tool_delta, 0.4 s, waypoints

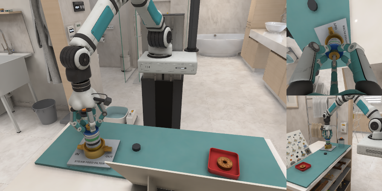R -215 399 556, 0 100 1, -98 0 -21, 41, tips 0 -29 146, 27 -9 147, 17 24 147, -17 23 147, -27 -9 146. Base. Camera 553, -2 46 89, 100 4 0

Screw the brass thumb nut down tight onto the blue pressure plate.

R500500500500500405501t500500500i500500500m500500500r500499500l500500500
